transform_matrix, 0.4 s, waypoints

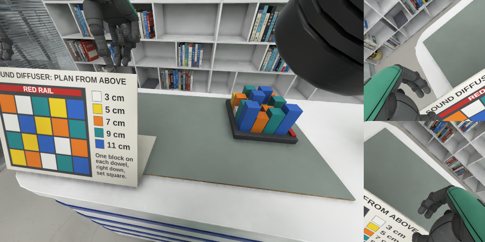R 552 148 302, -27 2 -96, 96 -12 -27, 32, tips 15 24 125, 24 71 126, 6 70 125, -10 40 66, -22 39 60. L 594 474 303, -26 3 -96, -96 13 26, 32, tips 15 -23 124, 23 -70 126, 6 -71 125, -10 -40 66, -22 -39 60. Base. Head 0 22. Camera 242 0 392, 75 0 -66, 0 -100 0
right matrix: 0.116 0.957 -0.266 0.552 0.993 -0.116 0.016 0.148 -0.016 -0.266 -0.964 0.302; gripper: 0.032; thumb: 0.015 0.024 0.125; index: 0.024 0.071 0.126; middle: 0.006 0.070 0.125; ring: -0.010 0.040 0.066; little: -0.022 0.039 0.060
left matrix: -0.131 -0.956 -0.261 0.594 -0.991 0.128 0.030 0.474 0.004 0.263 -0.965 0.303; gripper: 0.032; thumb: 0.015 -0.023 0.124; index: 0.023 -0.070 0.126; middle: 0.006 -0.071 0.125; ring: -0.010 -0.040 0.066; little: -0.022 -0.039 0.060
base: 0.000 0.000 0.000
head: 0.000 0.376

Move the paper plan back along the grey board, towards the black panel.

right matrix: 0.116 0.957 -0.265 0.547 0.993 -0.116 0.016 0.149 -0.016 -0.265 -0.964 0.287; gripper: 0.019; thumb: 0.015 0.031 0.125; index: 0.024 0.063 0.126; middle: 0.006 0.065 0.125; ring: -0.011 0.040 0.066
left matrix: -0.131 -0.956 -0.261 0.590 -0.991 0.128 0.030 0.474 0.004 0.262 -0.965 0.287; gripper: 0.021; thumb: 0.015 -0.028 0.124; index: 0.023 -0.062 0.125; middle: 0.006 -0.066 0.125; little: -0.021 -0.039 0.060
